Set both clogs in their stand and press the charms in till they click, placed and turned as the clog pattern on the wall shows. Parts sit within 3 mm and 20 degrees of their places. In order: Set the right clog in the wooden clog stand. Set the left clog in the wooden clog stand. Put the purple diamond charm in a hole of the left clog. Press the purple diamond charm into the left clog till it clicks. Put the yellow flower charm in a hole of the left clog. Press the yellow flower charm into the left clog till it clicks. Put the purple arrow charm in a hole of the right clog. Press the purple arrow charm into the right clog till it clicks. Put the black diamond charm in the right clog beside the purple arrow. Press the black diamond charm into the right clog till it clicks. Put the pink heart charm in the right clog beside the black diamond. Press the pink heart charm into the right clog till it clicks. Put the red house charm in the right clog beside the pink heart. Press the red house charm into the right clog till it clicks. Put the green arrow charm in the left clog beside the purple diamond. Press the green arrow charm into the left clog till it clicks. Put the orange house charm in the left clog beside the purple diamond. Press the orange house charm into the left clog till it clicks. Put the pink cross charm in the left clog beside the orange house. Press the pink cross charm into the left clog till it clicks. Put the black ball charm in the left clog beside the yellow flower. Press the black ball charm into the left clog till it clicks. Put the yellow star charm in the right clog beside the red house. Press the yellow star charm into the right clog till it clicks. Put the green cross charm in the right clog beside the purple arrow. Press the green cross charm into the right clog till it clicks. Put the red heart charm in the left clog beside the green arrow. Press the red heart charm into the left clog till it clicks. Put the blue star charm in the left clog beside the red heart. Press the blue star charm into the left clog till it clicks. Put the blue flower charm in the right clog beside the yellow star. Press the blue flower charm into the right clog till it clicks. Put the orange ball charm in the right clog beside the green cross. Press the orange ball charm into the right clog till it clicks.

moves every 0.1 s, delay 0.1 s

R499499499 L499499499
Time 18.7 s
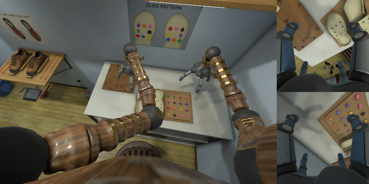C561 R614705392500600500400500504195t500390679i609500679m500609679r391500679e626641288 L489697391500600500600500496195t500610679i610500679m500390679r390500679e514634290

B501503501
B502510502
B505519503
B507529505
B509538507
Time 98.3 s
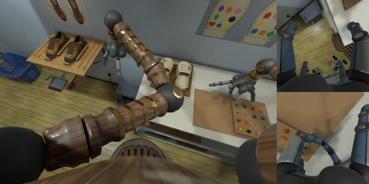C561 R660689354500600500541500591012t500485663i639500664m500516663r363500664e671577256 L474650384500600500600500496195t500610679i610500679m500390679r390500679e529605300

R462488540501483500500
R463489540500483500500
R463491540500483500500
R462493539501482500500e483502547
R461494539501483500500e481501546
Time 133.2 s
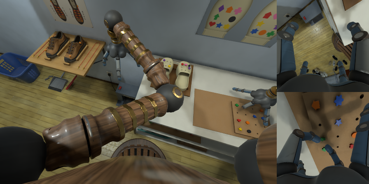C561 R696704333500600500407500464026t500477663i644500660m500523663r356500659e671576248 L473650384500600500600500496195t500610679i610500679m500390679r390500679e529605300

R499509500
R499511500
R499509500
R499507500
R499504500
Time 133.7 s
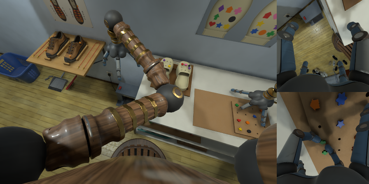C561 R696709333500600500406500465026t500477663i644500660m500523663r356500659e671579249 L473649384500600500600500496195t500610679i610500679m500390679r390500679e529605300

hold
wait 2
Rt500505500i502500498m500495500r498500498
hold
Rt500505500m500495500
Rt500505500i503500497m500494500
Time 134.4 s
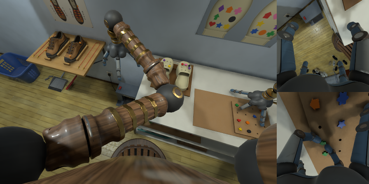C561 R696710333500600500406500465020t500481663i643500660m500520663r357500660e671580250 L473649384500600500600500496195t500610679i610500679m500390679r390500679e529605300

Rt500505500m500494500
Rt500501500m500499499
Rt500501498i502500498m500498497r499500499
Ri501500499r501500500
R498497499i500500499r501500501
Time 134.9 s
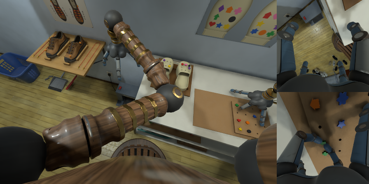C561 R696710333500600500406500465014t500483664i642500661m500517664r357500660e671580250 L473649384500600500600500496195t500610679i610500679m500390679r390500679e529605300

R498492499t500501499i500500499m500498499
R499488499
R499486499
R494483502i504500496r501500500e501490503
R484476508e502485507
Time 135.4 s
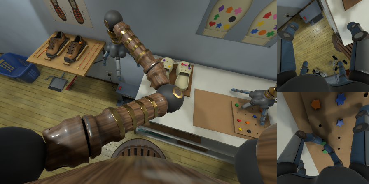C561 R696706334500600500406500465014t500483663i636500666m500517663r358500662e671578248 L473649384500600500600500496195t500610679i610500679m500390679r390500679e529605300

R474473515e501482510
R463477521r503500502e500488517
R458481526500501500500e499492521
R456485527e497495525
R456485528e497494527
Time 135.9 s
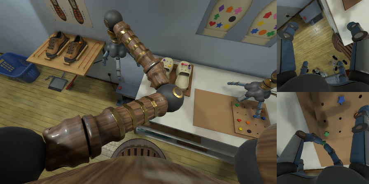C561 R681694343501600500406501465014t500483663i635500667m500517663r362500664e672568254 L473649384500600500600500496195t500610679i610500679m500390679r390500679e529604301

R455487527500500501500e495496529
R454489526e495499529
R456485527e493496531
R454488526e492500533
R455487528e491498533
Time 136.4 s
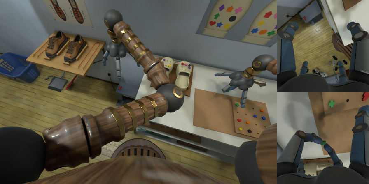C561 R657688358500600500406500466014t500483663i635500667m500517663r363500665e669565268 L473649384500600500600500496195t500610679i610500679m500390679r390500679e529605300

R454492526e489504534 Le500501501
R455490528e488503534
R455492528500501500500e485503538
R454495527e483507538
R454494528e482506537
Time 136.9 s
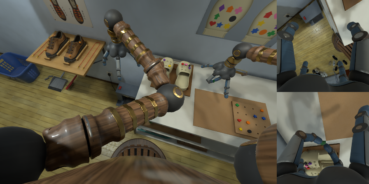C561 R630682375501600500406501467014t500483663i635500667m500517663r363500665e662564290 L474649384500600500600500496195t500610679i610500679m500390679r390500679e529604300

R454497527e480507537
R454498527e478509537
R455496528e475507538
R454499527501500501500e474509536
R454498527e472509536
